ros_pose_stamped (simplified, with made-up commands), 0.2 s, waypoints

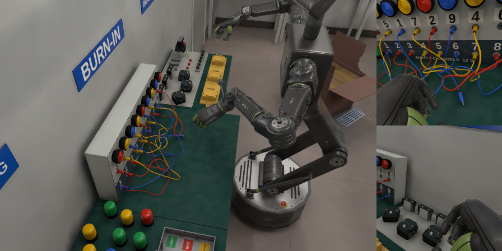R 440 -329 238, 13 55 -82, 92 24 31, 10, tips 18 29 106, 18 65 108, 7 43 74, -10 41 66, -21 39 59. L 437 280 125, 25 -31 -92, -79 -61 -1, 10, tips 18 -29 107, 17 -65 108, 6 -44 75, -10 -40 66, -22 -39 60. Base. Camera 283 1298 1030, 15 -72 -67, -98 -21 1
right_pose: {position: {x: 0.4396, y: -0.3288, z: 0.2377}, orientation: {x: -0.551, y: -0.780, z: -0.275, w: 0.112}}
right_gripper: {position: 0.0097}
right_thumb: {thumb_x: 0.0177, thumb_y: 0.0291, thumb_z: 0.1061}
right_index: {index_x: 0.0175, index_y: 0.0645, index_z: 0.1077}
right_middle: {middle_x: 0.0066, middle_y: 0.0432, middle_z: 0.0741}
right_ring: {ring_x: -0.0097, ring_y: 0.0406, ring_z: 0.0661}
right_little: {little_x: -0.0213, little_y: 0.0395, little_z: 0.0593}
left_pose: {position: {x: 0.4366, y: 0.2802, z: 0.1250}, orientation: {x: 0.877, y: -0.435, z: 0.187, w: 0.085}}
left_gripper: {position: 0.0104}
left_thumb: {thumb_x: 0.0176, thumb_y: -0.0289, thumb_z: 0.1067}
left_index: {index_x: 0.0174, index_y: -0.0649, index_z: 0.1080}
left_middle: {middle_x: 0.0064, middle_y: -0.0437, middle_z: 0.0745}
left_ring: {ring_x: -0.0098, ring_y: -0.0398, ring_z: 0.0660}
left_little: {little_x: -0.0216, little_y: -0.0393, little_z: 0.0596}
base: {forward: 0.0000, left: 0.0000, turn_left: 0.000}

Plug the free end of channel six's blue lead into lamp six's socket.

right_pose: {position: {x: 0.4398, y: -0.3289, z: 0.2377}, orientation: {x: -0.551, y: -0.780, z: -0.275, w: 0.112}}
right_gripper: {position: 0.0099}
right_thumb: {thumb_x: 0.0177, thumb_y: 0.0292, thumb_z: 0.1060}
right_index: {index_x: 0.0173, index_y: 0.0646, index_z: 0.1077}
right_middle: {middle_x: 0.0066, middle_y: 0.0434, middle_z: 0.0740}
right_ring: {ring_x: -0.0097, ring_y: 0.0399, ring_z: 0.0669}
right_little: {little_x: -0.0207, little_y: 0.0395, little_z: 0.0587}
left_pose: {position: {x: 0.4376, y: 0.2757, z: 0.1167}, orientation: {x: 0.857, y: -0.476, z: 0.175, w: 0.092}}
left_thumb: {thumb_x: 0.0179, thumb_y: -0.0282, thumb_z: 0.1068}
left_index: {index_x: 0.0171, index_y: -0.0650, index_z: 0.1079}
left_middle: {middle_x: 0.0063, middle_y: -0.0430, middle_z: 0.0745}
left_ring: {ring_x: -0.0097, ring_y: -0.0399, ring_z: 0.0663}
left_little: {little_x: -0.0215, little_y: -0.0393, little_z: 0.0597}
base: {forward: 0.0001, left: 0.0000, turn_left: 0.000}
